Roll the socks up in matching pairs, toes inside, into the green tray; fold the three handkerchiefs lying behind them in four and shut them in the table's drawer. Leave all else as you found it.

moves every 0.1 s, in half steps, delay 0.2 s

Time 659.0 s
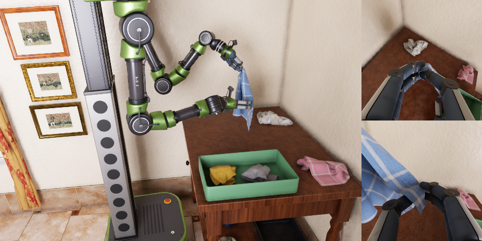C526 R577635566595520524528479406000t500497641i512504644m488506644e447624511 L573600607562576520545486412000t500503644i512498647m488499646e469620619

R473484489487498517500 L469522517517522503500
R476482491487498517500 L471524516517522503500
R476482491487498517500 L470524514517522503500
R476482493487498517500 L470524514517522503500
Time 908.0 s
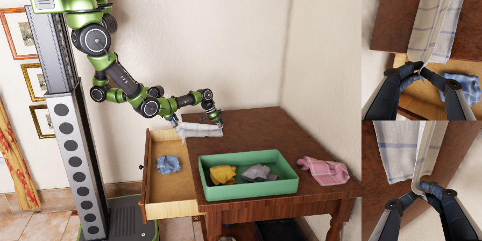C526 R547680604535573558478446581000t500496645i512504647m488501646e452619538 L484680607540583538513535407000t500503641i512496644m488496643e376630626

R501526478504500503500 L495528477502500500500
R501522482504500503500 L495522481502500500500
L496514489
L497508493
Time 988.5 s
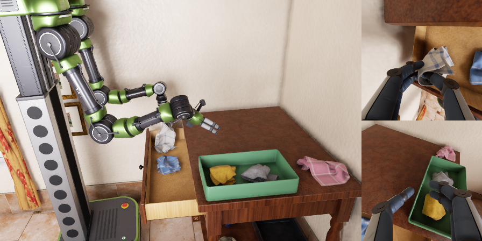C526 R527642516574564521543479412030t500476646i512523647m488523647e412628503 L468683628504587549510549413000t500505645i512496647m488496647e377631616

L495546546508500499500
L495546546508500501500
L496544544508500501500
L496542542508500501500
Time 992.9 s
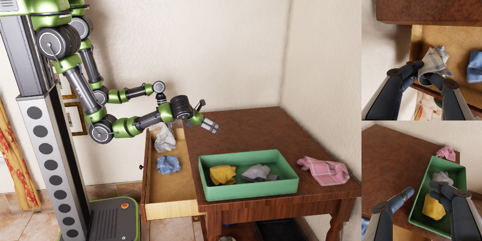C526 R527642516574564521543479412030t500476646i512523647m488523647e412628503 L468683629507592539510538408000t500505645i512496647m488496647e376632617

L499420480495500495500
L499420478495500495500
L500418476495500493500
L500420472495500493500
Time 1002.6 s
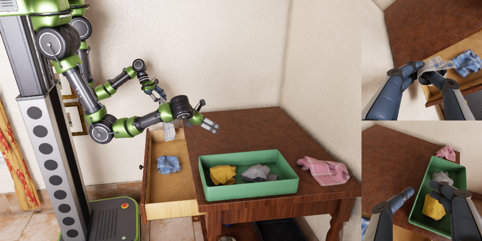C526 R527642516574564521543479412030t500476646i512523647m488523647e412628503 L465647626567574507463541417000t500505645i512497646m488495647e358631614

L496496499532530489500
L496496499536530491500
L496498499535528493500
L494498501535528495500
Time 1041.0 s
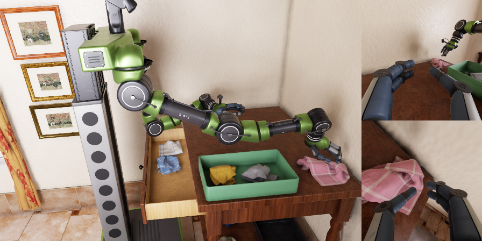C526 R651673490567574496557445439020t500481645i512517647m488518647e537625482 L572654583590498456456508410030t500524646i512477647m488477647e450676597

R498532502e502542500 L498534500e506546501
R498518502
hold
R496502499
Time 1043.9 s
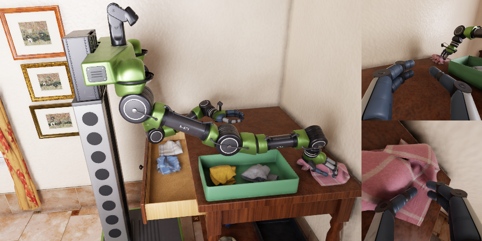C526 R650690489567574496557445439019t500482645i512517647m488518647e536636482 L572663583590498456456508410030t500524646i512477647m488477647e450686597

hold
R496498497498498498500
R497500493t500497501
R498500490496494497500
R498500484494492497500
R497500479494490497500
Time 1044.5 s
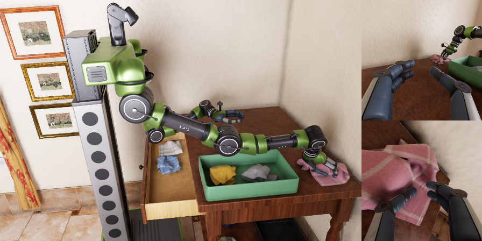C526 R650690489568574496557444440020t500481645i512517647m488518647e536637482 L572663583590498456456508410030t500524646i512477647m488477647e450686597

R498500475492490497500
R498500473493490495500
R498500473493490495500
R498500473493488495500
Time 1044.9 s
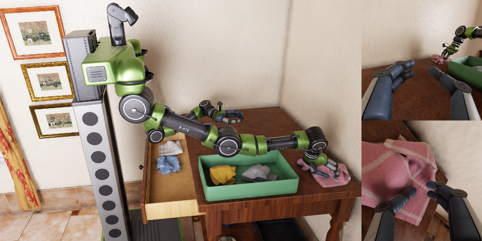C526 R650690486569572497559442444020t500481645i512517647m488518647e536637481 L572663583590498456456508410030t500524646i512477647m488477647e450686597

R498500473492488497500
R498500473490488497500
R498500473490488497500
R498500473491488495500
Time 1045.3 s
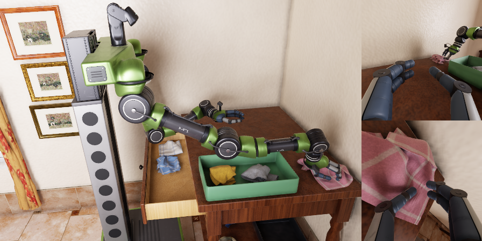C526 R651689483571571499561438450020t500481645i512517647m488518647e535638479 L572663583590498456456508410030t500524646i512477647m488477647e450686597

R496500473493488495500
R496500473493490495500t500498501
R498500473492490497500
R498500473492488497500
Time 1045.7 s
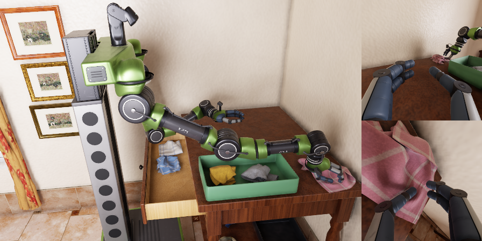C526 R651689479573569500562435457020t500481645i512517647m488518647e535639477 L572663583590498456456508410030t500524646i512477647m488477647e450686597

R500500474492488497500
R498500473493488495500
R498500473491488495500t500497501
R498502475491490495500
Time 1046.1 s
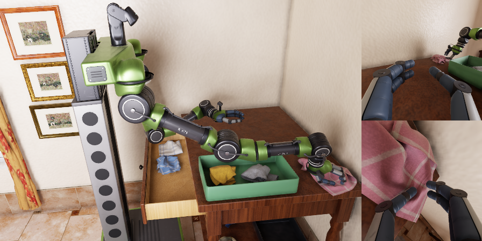C526 R651689475574568502563432463020t500481646i512517647m488518647e534639476 L572663583590498456456508410030t500524646i512477647m488477647e450686597

R498500475493490495500
R499502480492492497500
R499502482494492497500
R498502488
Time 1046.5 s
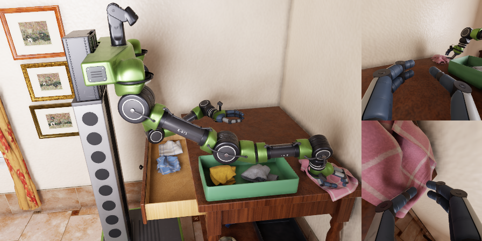C526 R651689471575566504563429470019t500481646i512517647m488518647e534640474 L572663583590498456456508410030t500524646i512477647m488477647e450686597

Rt500496501
hold
hold
hold
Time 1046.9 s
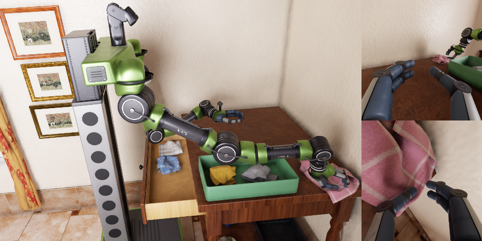C526 R651689470576565505563428473019t500482646i512517647m488518647e534640473 L572663583590498456456508410030t500524646i512477647m488477647e450686597

R497494493498496500500t500495501
R495486491498494498500t500494501i500501500
R496478487496490497500
R494474485497488495500t500495500i500502500m500501500
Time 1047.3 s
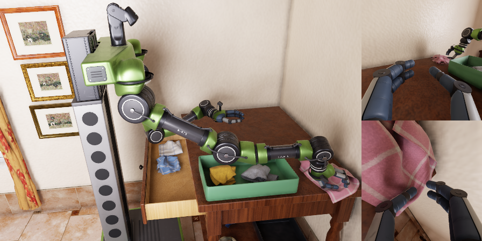C526 R651689469576565505564428474020t500481646i512517647m488518647e534640473 L572663583590498456456508410030t500524646i512477647m488477647e450686597

R495474481497484495500t500499500
R494478475495482495500t500500499i500504500m500504500
R495482467495480493500
R496486461495478493500t500499500i500504500m500505500
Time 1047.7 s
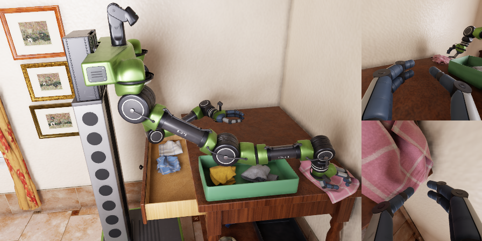C526 R650686467577564509564426479026t500476646i512519647m488519647e533640471 L572663583590498456456508410030t500524646i512477647m488477647e450686597

R494488459495476493500t500498500i500504500
R494490459495476493500t500497500i500504500m500504500
R492492458493476493500t500496500i500504500m500504500
R493492463493478493500
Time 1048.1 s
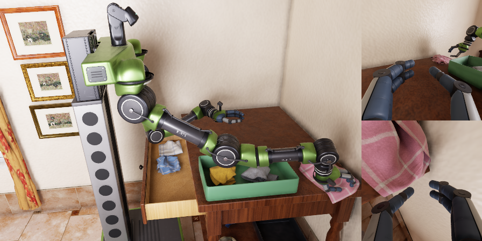C526 R650684461577561516563423489032t500475646i512524647m488524647e533640468 L572663583590498456456508410030t500524646i512477647m488477647e450686597

R491496468493478493500t500495500i500505500m500505500
R490498474495478495500t500497500i500503500m500503500
R487502478495476495500t500495500i500505500m500505500
R485504480495476495500t500497500
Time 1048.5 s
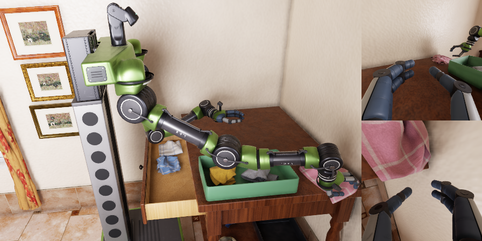C526 R649683456577559524561421499041t500470646i512528647m488528647e533638463 L572663583590498456456508410030t500524646i512477647m488477647e450686597

R485508482495476493500t500494500i500506500m500506500
R484512483495478493500t500497500i500503500m500503500
R484516483495478493500t500494500i500506500m500506500
R484516485493478493500t500497500i500503500m500503500
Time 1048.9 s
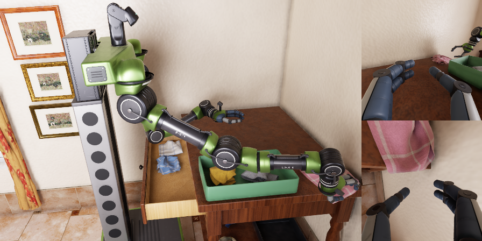C526 R647684453575558532558419509051t500465646i512533647m488533647e533637460 L572663583590498456456508410030t500524646i512477647m488477647e450686597

R483518489493476493500t500494500i500506500m500506500
R483520491493476493500t500497500i500504500m500503500
R485522494495476493500t500494500i500506500m500506500
R486524498495478493500t500496500i500504500
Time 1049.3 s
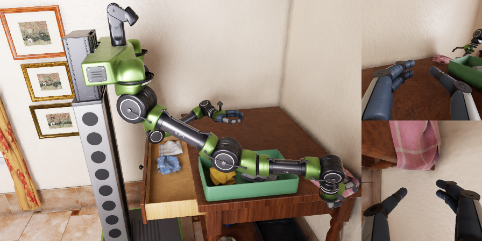C526 R645687450573556539554418519061t500460646i512538647m488538647e532638458 L572663583590498456456508410030t500524646i512477647m488477647e450686597

R488526502495478493500t500494500i500506500m500506500
R489528508495478495500
R490530513495480495500
R490528513495484495500
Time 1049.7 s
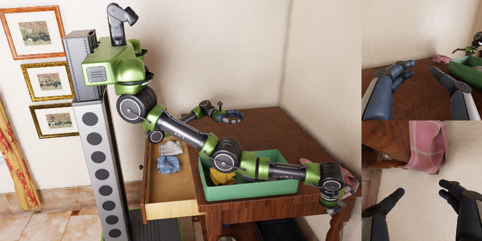C526 R644692450569555547548416527072t500455646i512544647m488544647e531637456 L572663583590498456456508410030t500524646i512477647m488477647e450686597

R490526513497486495500
R492520511496490497500
R495512509498492498500
hold
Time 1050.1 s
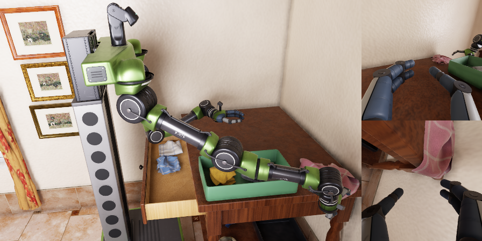C526 R642696452566554552543416533075t500453646i512546647m488545647e532636456 L572663583590498456456508410030t500524646i512477647m488477647e450686597

hold
hold
R496496501
hold
hold
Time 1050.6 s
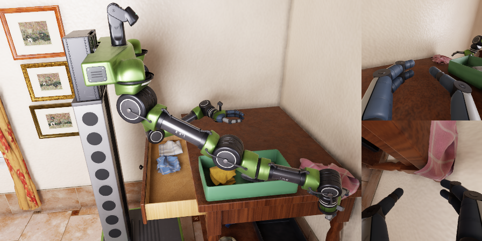C526 R642698453565554553542416535075t500453646i512546647m488545647e533634456 L572663583590498456456508410030t500524646i512477647m488477647e450686597

R495496503
R497498508
R498498512
R498498516t500501500i500499500
R497498518500498500500t500503500i500498500m500498500
R497498518t500500499i500499500m500500499
